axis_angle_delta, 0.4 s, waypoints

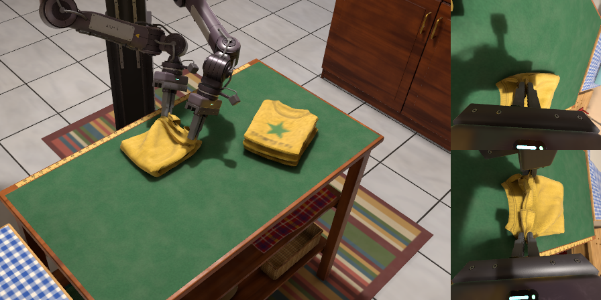R 322 125 48, 61 -16 -78, 53 -65 54, 6. L 440 202 59, 45 -34 -83, 58 -60 55, 6. Base. Camera 1610 131 1121, -72 10 -69, 9 99 6

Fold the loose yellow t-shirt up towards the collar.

right position: 0.0 0.0 -0.1; gripper: 0.7
left position: 0.0 0.0 0.0; gripper: 0.7
base: 0.0 0.0 0.0
